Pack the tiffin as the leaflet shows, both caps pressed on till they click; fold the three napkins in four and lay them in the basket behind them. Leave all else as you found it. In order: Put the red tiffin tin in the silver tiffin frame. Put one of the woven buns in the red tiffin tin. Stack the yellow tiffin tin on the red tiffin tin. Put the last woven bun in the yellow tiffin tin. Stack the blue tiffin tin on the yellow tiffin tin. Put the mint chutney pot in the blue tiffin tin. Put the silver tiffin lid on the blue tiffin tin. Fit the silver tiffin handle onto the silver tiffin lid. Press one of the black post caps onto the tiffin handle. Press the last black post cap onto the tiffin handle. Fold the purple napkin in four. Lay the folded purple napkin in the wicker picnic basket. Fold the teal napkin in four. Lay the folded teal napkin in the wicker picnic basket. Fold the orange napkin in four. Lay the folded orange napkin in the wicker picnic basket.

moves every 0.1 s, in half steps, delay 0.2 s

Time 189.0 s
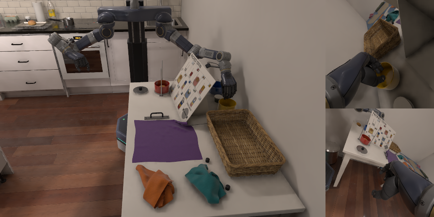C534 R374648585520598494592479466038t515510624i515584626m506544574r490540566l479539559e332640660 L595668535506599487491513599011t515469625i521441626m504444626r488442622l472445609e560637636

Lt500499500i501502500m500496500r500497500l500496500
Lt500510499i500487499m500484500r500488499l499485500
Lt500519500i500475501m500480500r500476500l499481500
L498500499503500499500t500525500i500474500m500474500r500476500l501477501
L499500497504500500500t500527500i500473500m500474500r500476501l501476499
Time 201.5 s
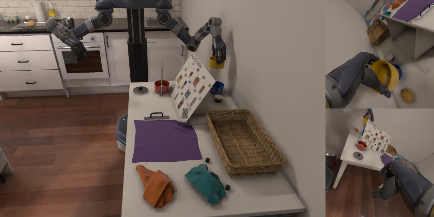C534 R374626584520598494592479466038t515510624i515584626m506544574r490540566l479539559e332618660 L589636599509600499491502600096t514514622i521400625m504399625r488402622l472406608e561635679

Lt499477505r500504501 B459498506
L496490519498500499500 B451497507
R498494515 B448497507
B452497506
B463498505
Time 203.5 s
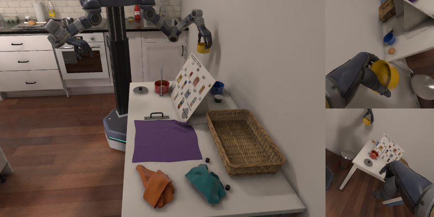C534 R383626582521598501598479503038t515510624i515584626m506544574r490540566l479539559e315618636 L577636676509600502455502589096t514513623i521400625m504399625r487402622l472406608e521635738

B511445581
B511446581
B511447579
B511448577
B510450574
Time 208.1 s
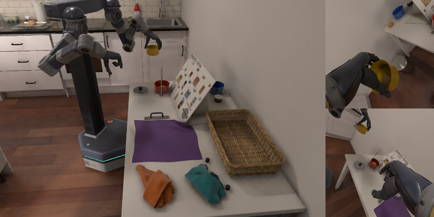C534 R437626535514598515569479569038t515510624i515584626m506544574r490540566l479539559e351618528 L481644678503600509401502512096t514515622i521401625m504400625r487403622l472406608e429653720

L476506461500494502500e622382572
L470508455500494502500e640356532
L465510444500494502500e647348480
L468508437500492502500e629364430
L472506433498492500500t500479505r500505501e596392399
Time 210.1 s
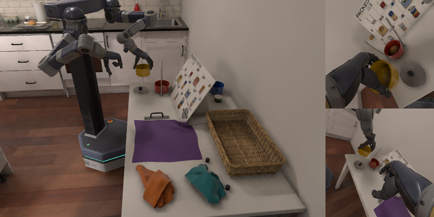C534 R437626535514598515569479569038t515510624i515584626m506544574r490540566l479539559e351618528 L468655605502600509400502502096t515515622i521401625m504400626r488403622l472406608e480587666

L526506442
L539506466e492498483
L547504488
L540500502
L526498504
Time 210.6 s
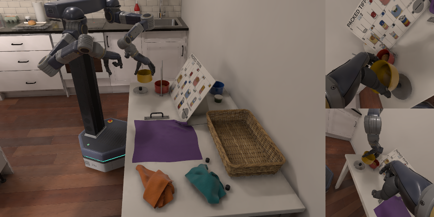C534 R437626535514598515569479569038t515510624i515584626m506544574r490540566l479539559e351618528 L474657589502600509400502502096t515515622i521401625m504400626r488403622l472406608e475589656

L512498503
hold
hold
hold
hold
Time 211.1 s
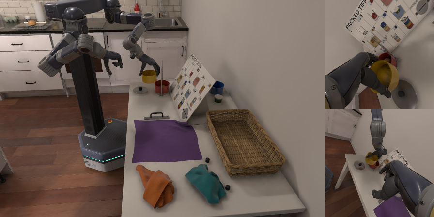C534 R437626535514598515569479569038t515510624i515584626m506544574r490540566l479539559e351618528 L480658588502600509400502502096t515515622i521401625m504400626r488403622l472406608e476589658

hold
hold
L499498506
hold
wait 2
L500498502
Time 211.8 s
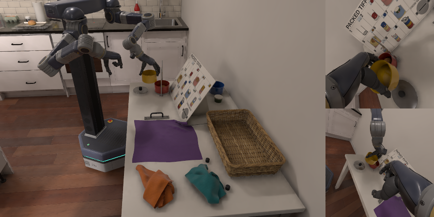C534 R437626535514598515569479569038t515510624i515584626m506544574r490540566l479539559e351618528 L480658589502600509400502502096t515515622i521401625m504400626r488403622l472406608e476589658

L504498502
L512498503502500500500
L518498502
L520498500
L524498500500500500500
L526500502502500500500
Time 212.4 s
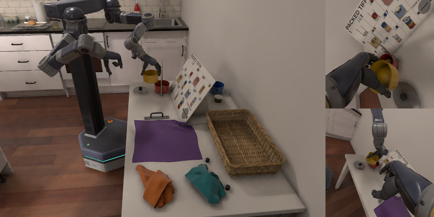C534 R437626535514598515569479569038t515510624i515584626m506544574r490540566l479539559e351618528 L484658589502600510400502502096t515515622i521401625m504400626r488403622l472406608e476589658

L524500502
L524498502e500494500
L526498502
L526500502
L524502502
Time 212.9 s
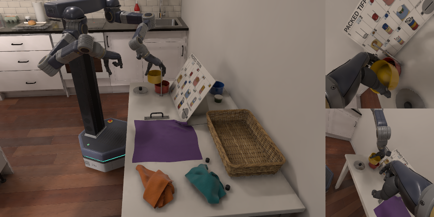C534 R437626535514598515569479569038t515510624i515584626m506544574r490540566l479539559e351618529 L491658588502599511400501502096t515515622i521401625m504400626r488403622l472406608e477589659

L524498502
L524500502
L524500502
L524500504
L518502504
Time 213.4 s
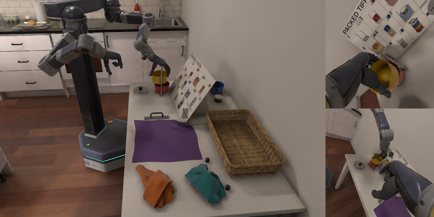C534 R437626535514598515569479569038t515510624i515584626m506544574r490540566l479539559e351617529 L498658588501599511400501502096t515515622i521401625m504400626r488403622l472406608e477589660

L512506501
L506508501
L500506502
hold
hold
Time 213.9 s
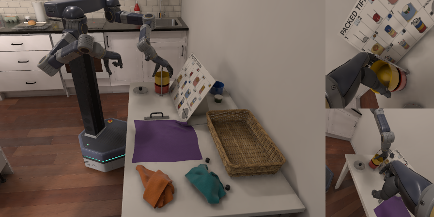C534 R437626535514598515569479569038t515510624i515584626m506544574r490540566l479539559e351617529 L502660588501599511400501502096t515515622i521401625m504400626r488403622l472406608e477591660

hold
L498498502
L496500500
L496502500
L498502502
L498502502
L498504502
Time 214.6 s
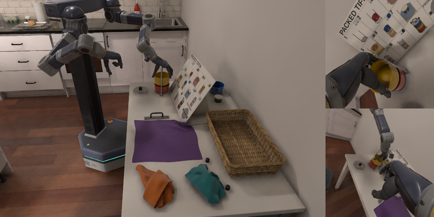C534 R437626535514598515569479569038t515510624i515584626m506544574r490540566l479539559e351617529 L501661588502599511400501502096t515515622i521401625m504400626r488403622l472406608e477591660

L498504502
L500502504
L500502504t500478505m500512500r500504501
L500502504
L498502502e499494494
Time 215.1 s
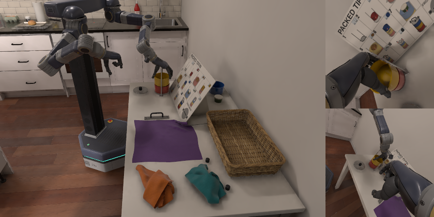C534 R437626535514598515569479569038t515510624i515584626m506544574r490540566l479539559e351617529 L501662587502599511400501502096t515515622i521401625m504400626r488403622l472406608e477592660

L498504502e498496496
L498502502
L500502504
L498504504t498479505i499508502r501503500
L498506504
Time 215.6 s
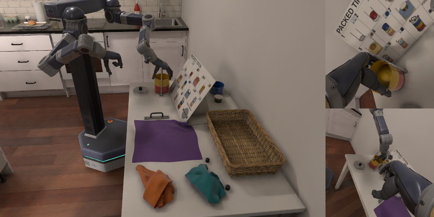C534 R437626535514598515569479569038t515510624i515584626m506544574r490540566l479539559e351618528 L501664587502599511400501502096t516514622i521401625m504400626r487403622l472406608e477592659

L500498502
L498498504
hold
hold
hold
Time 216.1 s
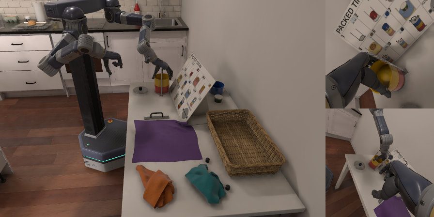C534 R437626535514598515569479569038t515510624i515584626m506544574r490540566l479539559e351618529 L501664587501599511400501502096t515515622i520401626m504400626r488403622l472406608e477592659

Lt497478505i500508501
Lt497479505i500507501m501511500
Lt499490503i500503501m500505500r500502500
Lt501500500i500499500m499500500r500499500
Lt501502499i500498500m500499500r500498500l500498499
Lt500503499i500498500m500497500r500497500l500497499
Lt500504498i500497499m500496500r500496500l500496498
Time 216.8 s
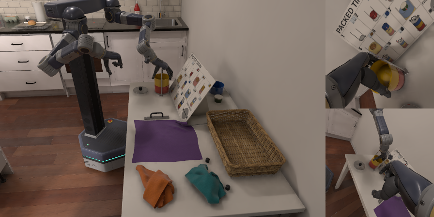C534 R437626535514598515569479569038t515510624i515584626m506544574r490540566l479539559e351618529 L501664588501599511400501502096t515515622i521400625m504399625r487402622l472406608e477592659

Lt500507496i500490495m500490497r500487497l499489494
Lt500506496i500487493m500489495r500486495l499483490
Lt500503498i500490495
Lt501500500r500495497
hold
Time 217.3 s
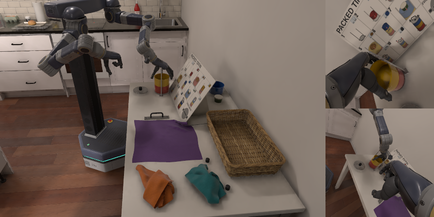C534 R437626535514598515569479569038t515510624i515584626m506544574r490540566l479539559e351618529 L501664588502599511400501502096t515523618i521390621m504389623r487390620l472395602e477592659

hold
Lt501499500l500499499
Lt499498500
hold
hold
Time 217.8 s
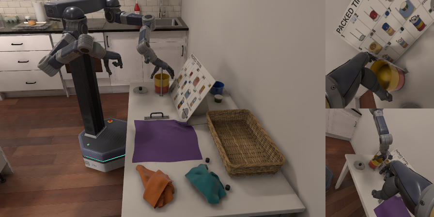C534 R437626535514598515569479569038t515510624i515584626m506544574r490540566l479539559e351618529 L501664588502599511400501502096t516522618i521385619m504385620r487385617l472389597e476592659

hold
L500492504
L500484504
L498468502
L492456501
L476456504
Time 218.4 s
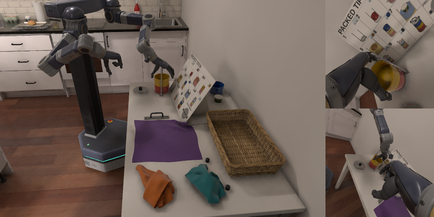C534 R437626535514598515569479569038t515510624i515584626m506544574r490540566l479539559e351618529 L501661588502599511400501502096t516520618i521385619m504385620r487385617l472390598e477591660

L455466506
L441478504e497482490
L433486504
L431492503
L433492506
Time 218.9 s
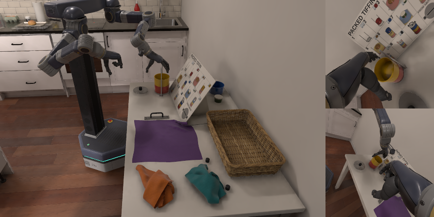C534 R437626535514598515569479569038t515510624i515584626m506544574r490540566l479539559e351618529 L493653588502599510400502502096t516520618i521385619m504385620r487385617l472390598e477586660

L435492508
L437492512e493496485
L449490529502508502500e503488508
L463490549502516502500
L476492562500520502500
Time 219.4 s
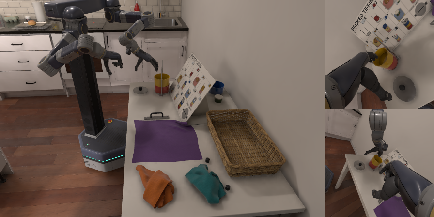C534 R437626535514598515569479569038t515510624i515584626m506544574r490540566l479539559e351618529 L474651590502599510400502503096t516520618i521385619m504385620r487385617l472390598e475586657

L484492567500522502500
L488492561500520502500e520486560
L489492551500516502500e513484550
L491494535502512502500
L494496522502508500500
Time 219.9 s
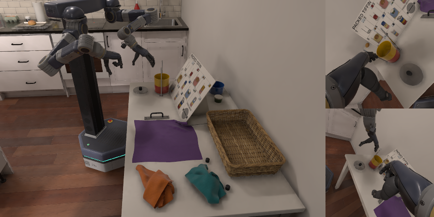C534 R437626535514598515569479569038t515510624i515584626m506544574r490540566l479539559e351618529 L469648606503599510402500521096t516520618i521385619m504385620r487385617l472390598e481583670

L497498512
hold
hold
hold
L501500510
L506500523498498500500
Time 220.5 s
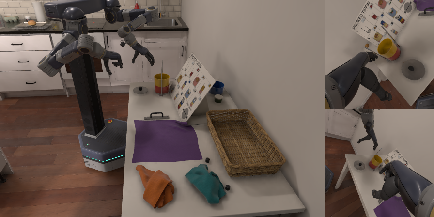C534 R437626535514598515569479569038t515510624i515584626m506544574r490540566l479539559e351618528 L468648610503599511403500526096t516520618i521385619m504385620r487385617l472390598e482581676

L512498541
L516498560500496500500e507492555
L519498574500496500500e505488571
L522500583500494500500e504490587
L524500585500494500500e497490594
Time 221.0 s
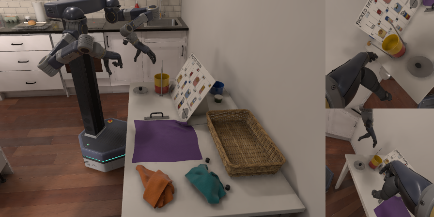C534 R437626535514598515569479569038t515510624i515584626m506544574r490540566l479539559e351618528 L471648619503599510403500524096t516520618i521385619m504385620r487385617l472390598e483581684

L524500585500494500500e489488593
L524498585500494500500e481486595
L524498585500494500500e474484600
L524500585e464484601
L524500585500496500500e454484598
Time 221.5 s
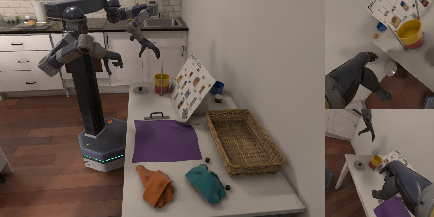C534 R437626535514598515569479569038t515510624i515584626m506544574r490540566l479539559e351618528 L478648642502600510402500519096t516520618i521385619m504385620r487385617l472390598e482577709

L524500587500494500500e445484593
L524498585500494500500e437482590
L524498585500494500500e429480588
L522500585500494500500e424482579
L524498585500494500500e419482571
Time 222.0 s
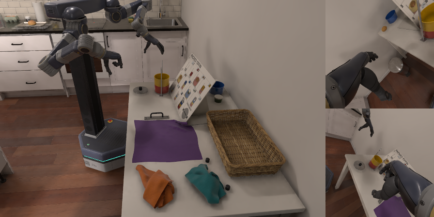C534 R437626535514598515569479569038t515510624i515584626m506544574r490540566l479539559e351618528 L485648665501600510401500514096t516520618i521385619m504385620r487385617l472390598e468573736

L524498583500494500500
L523500575e422510557
L518500564500496500500e433518544
L512498545
L507498529500498498500
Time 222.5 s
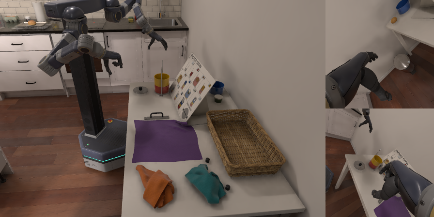C534 R437626535514598515569479569038t515510624i515584626m506544574r490540566l479539559e351618528 L491648686500600510400499510096t516520618i521385619m504385620r487385617l472390598e446570755

hold
hold
L498500500
L498500502
Ll499497498
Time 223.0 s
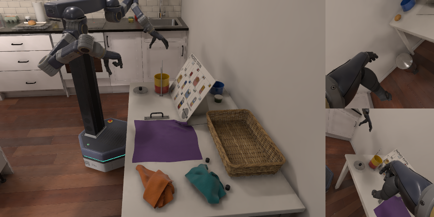C534 R437626535514598515569479569038t515510624i515584626m506544574r490540566l479539559e351618528 L493648692501599510400500508096t516520618i521385619m504385620r487385617l472390598e439571759

Li499502501m500507501r500502501
Lt500497502i498504503m500533499r500519503l500506504
Lt500493504i496507504m501557481r501558491l503537510
Lt500491505i496508504m502558462r502568465l507567492
Lt500494503i497506502m502536460r502550449l506562462
Lr501519460l503534457
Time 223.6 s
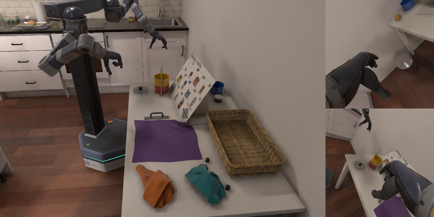C534 R437626535514598515569479569038t515510624i515584626m506544574r490540566l479539559e351618528 L493648692501599510400500508090t515516621i518390622m504433611r488427615l474413607e439571759

Lr501503482l501506473
Lm500501494l501500492
Lr501500498l501500498
Ll501500498 B501504494
Lr500500499 B503512484
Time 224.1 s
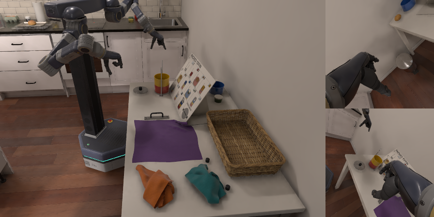C534 R437626535514598515569479569038t515510624i515584626m506544574r490540566l479539559e351618528 L493648692501599510400500508070t515512623i516398625m506456576r490460567l478461563e439571759

Ll500500498 B506521472
B508529462
B511537452
Ll500500499 B513543443
B515548435
